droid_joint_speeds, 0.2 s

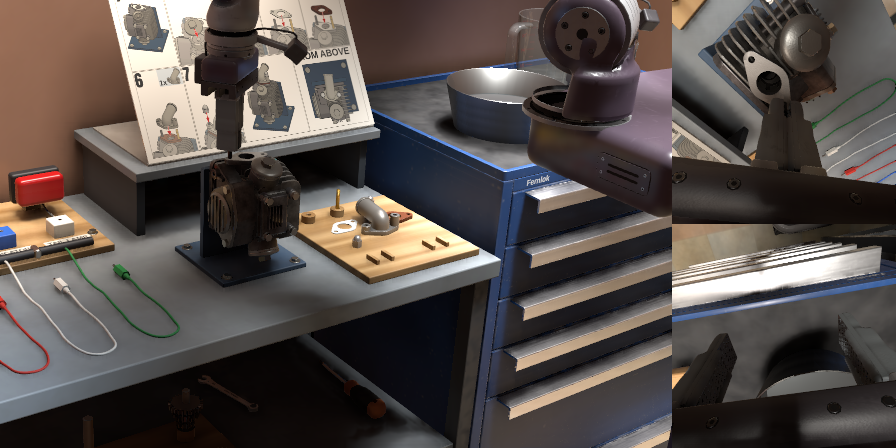R joints -8 -2 39 120 0 23 8, 314 -154 222, 0 0 -100, 0 100 0, 94. L joints 33 30 39 66 0 46 6, 443 443 192, -1 0 -100, -63 78 1, 4. Torso joints 843. Base. Camera -792 1210 703, 72 -56 -40, -59 -80 6

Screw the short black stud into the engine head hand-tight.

[0.00, 0.00, 0.00, 0.00, 0.00, 0.00, 0.00, 0.00, 0.00, -0.01, 0.00, 0.01, 0.00, -0.02, -0.63, 1.00, 0.000, 0.000, 0.000, 0.00]
